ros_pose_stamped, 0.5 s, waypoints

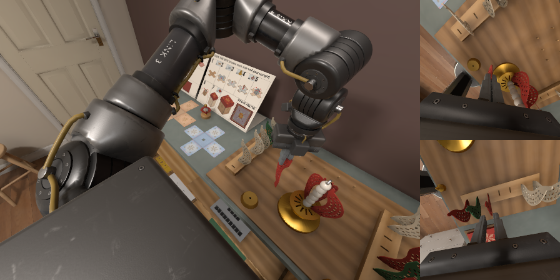R 499 -251 168, 0 0 -100, 100 -8 0, 16. L 462 112 206, 0 0 -100, 61 -79 0, 1. Base. Camera 105 57 594, 48 50 -72, 72 -69 0
right_pose: {position: {x: 0.4995, y: -0.2512, z: 0.1679}, orientation: {x: -0.735, y: -0.678, z: 0.000, w: 0.003}}
right_gripper: {position: 0.0161}
left_pose: {position: {x: 0.4616, y: 0.1120, z: 0.2060}, orientation: {x: -0.947, y: -0.322, z: 0.001, w: 0.001}}
left_gripper: {position: 0.0011}
base: {forward: 0.0000, left: 0.0000, turn_left: 0.000}

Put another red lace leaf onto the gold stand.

right_pose: {position: {x: 0.4995, y: -0.2559, z: 0.1530}, orientation: {x: -0.722, y: -0.692, z: 0.000, w: 0.002}}
left_pose: {position: {x: 0.4716, y: 0.0651, z: 0.2102}, orientation: {x: -0.737, y: -0.676, z: 0.002, w: 0.001}}
left_gripper: {position: 0.0001}
